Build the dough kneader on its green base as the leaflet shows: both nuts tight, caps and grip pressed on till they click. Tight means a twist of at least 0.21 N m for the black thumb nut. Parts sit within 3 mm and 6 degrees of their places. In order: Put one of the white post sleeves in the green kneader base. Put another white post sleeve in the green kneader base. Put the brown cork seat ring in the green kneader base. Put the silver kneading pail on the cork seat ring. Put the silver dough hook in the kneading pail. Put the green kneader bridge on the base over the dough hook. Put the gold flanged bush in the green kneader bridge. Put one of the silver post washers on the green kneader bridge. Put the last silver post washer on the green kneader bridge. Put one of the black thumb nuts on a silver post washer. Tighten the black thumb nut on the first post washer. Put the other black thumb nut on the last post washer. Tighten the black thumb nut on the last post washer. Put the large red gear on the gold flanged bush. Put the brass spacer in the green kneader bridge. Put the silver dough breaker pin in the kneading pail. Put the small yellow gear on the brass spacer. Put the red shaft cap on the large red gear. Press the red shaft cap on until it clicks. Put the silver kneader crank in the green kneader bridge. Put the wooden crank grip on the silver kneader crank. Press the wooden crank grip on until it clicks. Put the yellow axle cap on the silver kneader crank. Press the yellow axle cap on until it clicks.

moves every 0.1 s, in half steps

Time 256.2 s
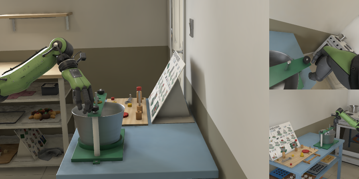C514 R456593574500600500558500418033t515522624i523569624m506572625r490542560e374578593

R543500480500488500500i500502501
R548500492500484500500i501503501r500499504
R543498504500484500500
R533498512500484500500i500501500r500500501
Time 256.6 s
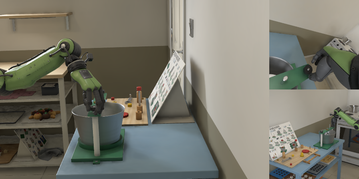C514 R465594571499600500565501424037t512519624i524571625m507572625r490540565e380572596

R530498519498484499500
R530500527499486497500t507505500
R529500533499486497500t512508501
R526498538499488497500t516514501
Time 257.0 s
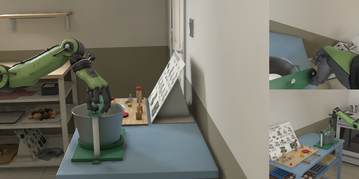C514 R469593576500600500573500432047t508510624i524572625m507572625r490540566e382571600

R505500534t514518499
R476502527500502500500t504508499
R452500519500510500500t497499500
R445498512500514500500t495496500
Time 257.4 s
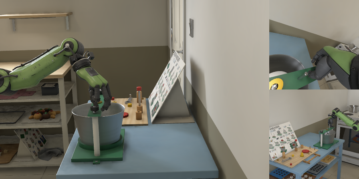C514 R466594582500600500574499432031t519526624i524572625m507572625r490540566e380575600

R456500498500516500500t496496500
R463504484501518503500
R463502476502518504500m497485497
R458502473501520503500m497482496
